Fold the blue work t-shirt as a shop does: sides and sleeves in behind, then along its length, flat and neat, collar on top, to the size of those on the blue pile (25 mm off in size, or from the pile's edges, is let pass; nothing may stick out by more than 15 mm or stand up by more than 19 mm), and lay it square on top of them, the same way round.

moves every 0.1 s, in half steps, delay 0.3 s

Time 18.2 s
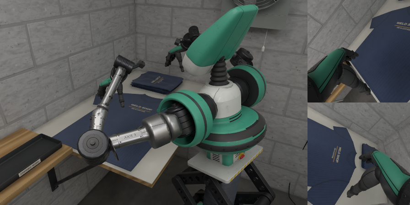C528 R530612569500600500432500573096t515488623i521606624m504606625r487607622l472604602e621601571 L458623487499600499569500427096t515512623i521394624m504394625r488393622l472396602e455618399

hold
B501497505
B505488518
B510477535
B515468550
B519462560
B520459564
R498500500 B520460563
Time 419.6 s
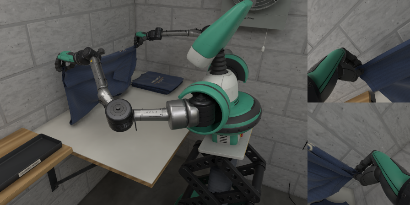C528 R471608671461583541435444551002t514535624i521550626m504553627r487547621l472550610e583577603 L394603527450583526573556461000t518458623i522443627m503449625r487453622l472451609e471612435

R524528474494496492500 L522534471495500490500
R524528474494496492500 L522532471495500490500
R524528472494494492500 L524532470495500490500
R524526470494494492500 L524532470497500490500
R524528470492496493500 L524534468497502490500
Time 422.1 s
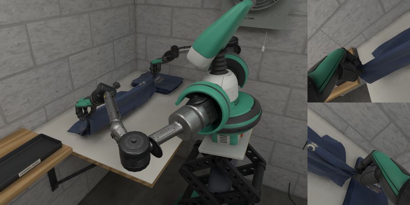C528 R502649634484598509414482547002t515535625i521550626m504553626r487547621l472550610e615593607 L426646490485598512587519454000t518458623i521444627m503449625r487453622l472451609e487618395

R527532476496500492500 L529536476498500492500
R527530476498500492500 L529536476498500492500
R527532476498500492500 L531538476496500492500
R529532478496500494500 L531538478496500492500
R529532478496500494500 L531538478496500494500
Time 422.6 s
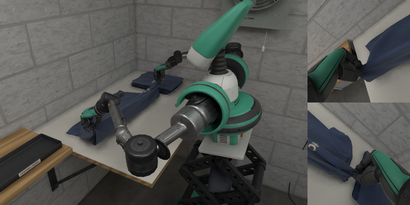C528 R510658627490599505412489547002t515535625i521550626m504553626r488547621l472550610e620602607 L434656483491599509588512454000t518458623i521444627m503449625r487453622l472451609e493617388

R529534478498498494500 L531536480496500494500
R531534478498498492500 L531536480498500492500
R531534480496500492500 L533538480498500492500
R531534480496500492500 L533538480496500492500
R529532480498500494500 L531538482496500494500
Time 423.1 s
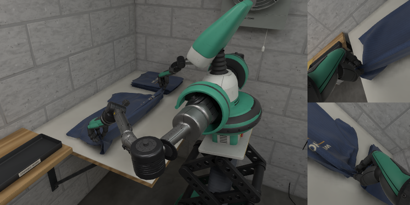C528 R518667621496600502412495547002t515535625i521550626m504553626r488547621l472550610e626617604 L442666477497600505588505453000t518458623i521444627m503449625r487453622l472451609e498615384

R529532482498500494500 L529536482496500494500
R525530484498500494500 L527532484498500494500
R521526487498500494500 L523528487498500494500
R515516489 L517520491
R510510493498500498500 L512512495
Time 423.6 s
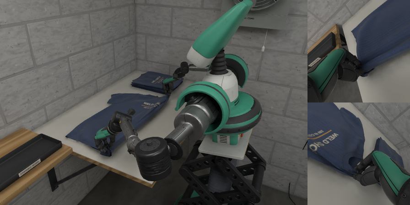C528 R526677616502600499412502547002t515535625i521550626m504553626r488547621l472550610e632629598 L451677472503600502588498453000t518458623i521444627m503449625r487453622l472451609e501613381

R506504498
L500500498
hold
R500500500
hold
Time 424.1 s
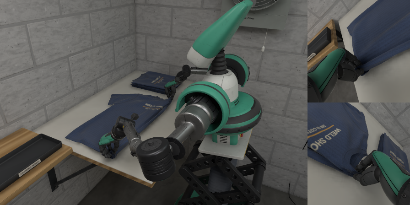C528 R530681613505600497412505547002t515535625i521550626m504553626r488547621l472550610e634632596 L455681470506600501588495453000t518458623i521444627m503449625r487453622l472451609e503612380

Ri498481491r500501501 Lt503464480i498526488m502510495
R502500500t502519493i499494497m500500498r499511503l497509502 L502500498t501479489i499513494m501499498r499490502l497491503
R504498498t501492500i501521503m500516500r498526503l496525503 L504500498t498510500i500488500m501484501r499476503l497475503
R508498496t500473500i500534501m500534500r498537501l499534500 L504500498t497534502i500474500m500465501r498466501l500464500
R508498496t500466500i500536499m500530499r500533498l502527498 L504498498t497541502i499468499m501467501r500472499l502472498
R508498496i499521497r502519497l502516497 L504498498t499531500m500479499r502485498l502484497
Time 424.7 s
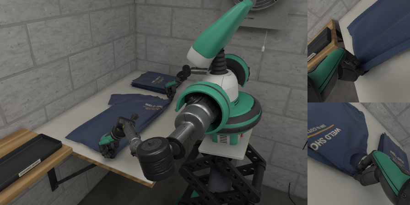C528 R530681613505600497412506547003t515535624i521551626m504555626r487552623l471554611e634632596 L455681470506600501588495453000t518458623i521443627m504447625r487448623l470446611e503612380

R506496496t500490499i500509498m500507499r502508498l503508498 L504496498t500512499i500490499m500492499r502490498l502491498
R504496496l502506498 Lt500502499l501496499
R504496498 L502496500r500495499l501497499
L502496500t500499500i500501500
R502496500 L502494500
